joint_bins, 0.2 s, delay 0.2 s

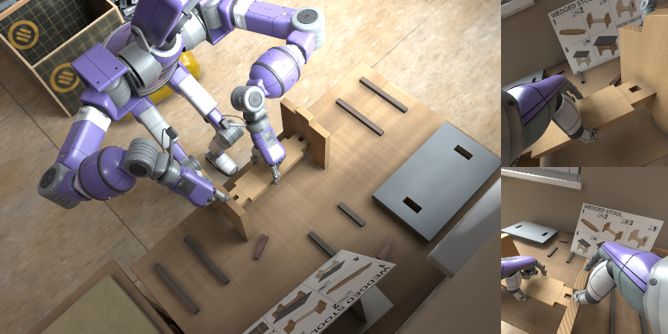R joints 123 64 -56 112 -95 77 -123, 546 -189 211, 1 43 -90, 100 0 1, 29, tips 15 17 124, 15 76 125, 6 45 63, -10 43 56. L joints 131 27 -86 111 59 -79 90, 548 -39 92, 0 -23 -97, -100 2 0, 45, tips 15 -6 124, 15 -87 126, 6 -45 63, -10 -43 55. Torso joints 245. Base. Camera 1064 -391 1332, -40 24 -89, 69 72 -12

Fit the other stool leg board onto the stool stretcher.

127 130 129 129 129 125 128 82 128 124 128 128 130 128 128 128 128 128 128 128 129 127 128 127 129 126 127 126 128 131 128 128 125 128 128 128 128 128 128 128 128 128 128 128
